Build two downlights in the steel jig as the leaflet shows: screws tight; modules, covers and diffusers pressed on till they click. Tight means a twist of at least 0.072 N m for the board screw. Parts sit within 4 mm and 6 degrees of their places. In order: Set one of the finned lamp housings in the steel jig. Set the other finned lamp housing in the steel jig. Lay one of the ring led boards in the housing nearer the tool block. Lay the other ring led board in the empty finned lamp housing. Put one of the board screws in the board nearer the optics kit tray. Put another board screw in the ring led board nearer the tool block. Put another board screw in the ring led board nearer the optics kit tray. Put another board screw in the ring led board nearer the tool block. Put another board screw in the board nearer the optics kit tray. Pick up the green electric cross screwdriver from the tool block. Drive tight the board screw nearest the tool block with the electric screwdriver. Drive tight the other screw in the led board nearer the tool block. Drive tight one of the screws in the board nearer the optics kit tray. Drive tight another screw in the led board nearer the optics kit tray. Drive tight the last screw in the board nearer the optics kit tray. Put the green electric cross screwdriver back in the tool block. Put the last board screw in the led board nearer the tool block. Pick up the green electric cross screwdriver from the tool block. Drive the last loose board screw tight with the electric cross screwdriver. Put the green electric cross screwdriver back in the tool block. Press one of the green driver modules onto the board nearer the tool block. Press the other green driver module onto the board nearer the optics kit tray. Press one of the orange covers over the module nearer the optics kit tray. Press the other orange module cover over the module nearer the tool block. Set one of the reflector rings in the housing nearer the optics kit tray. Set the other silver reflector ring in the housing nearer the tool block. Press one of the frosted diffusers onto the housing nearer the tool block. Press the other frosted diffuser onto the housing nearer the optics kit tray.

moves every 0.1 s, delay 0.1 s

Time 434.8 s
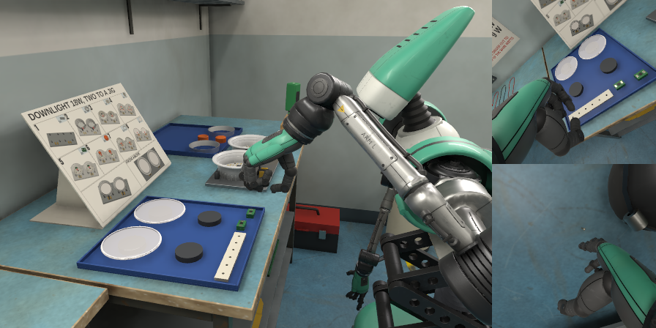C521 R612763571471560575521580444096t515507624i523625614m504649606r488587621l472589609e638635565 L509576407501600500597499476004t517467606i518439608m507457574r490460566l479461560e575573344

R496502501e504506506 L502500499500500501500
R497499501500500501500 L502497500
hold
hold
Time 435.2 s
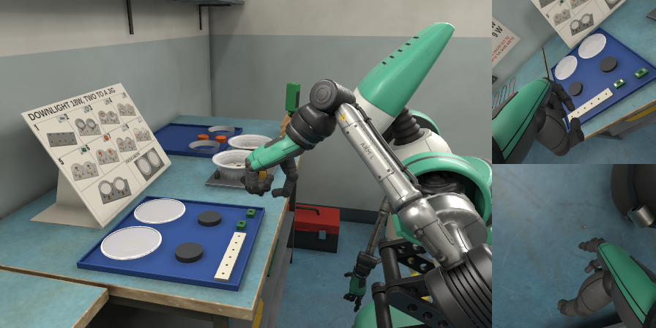C521 R610764572470559575520581445096t515507624i523625614m504649606r488587621l472589609e640638568 L509577407500600500597500477004t517467606i518439608m507457574r490460566l479461560e572579345

hold
Ri502507494m500489509
Rm500482514 L500501500
R501500500i502507494m500482513
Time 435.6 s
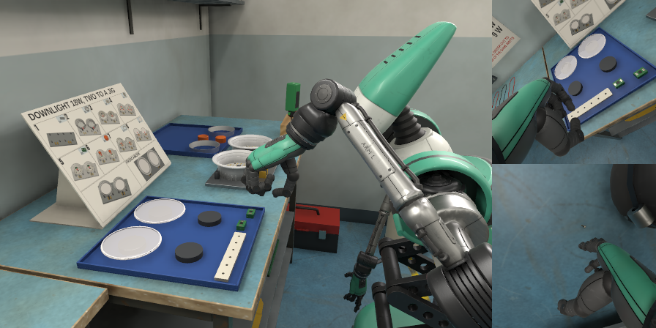C521 R611765572470559575520581444096t515507624i524626614m504647607r488587621l472589609e640638568 L509577407500600500597500477004t517467606i518439608m507457574r490460566l479461560e573579345

Ri501507494m500486508
Ri501507494m500491504
Ri501507494m500493502
Ri501507494m500495501
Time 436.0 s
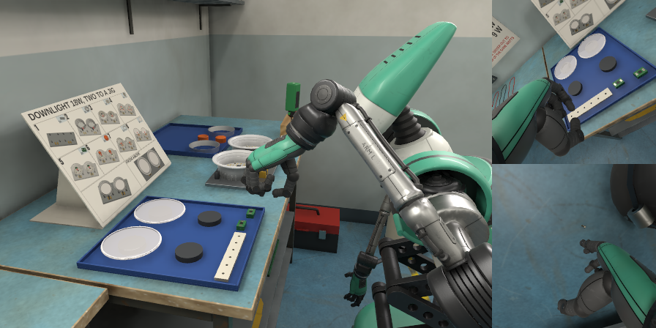C521 R611765572470559575520581444096t515508625i525631609m504627621r488587621l472589609e640638568 L509577407500600500597500477004t517467606i518439608m507457574r490460566l479461560e573579344

Ri501506494
Ri500506494
Ri500505495
hold
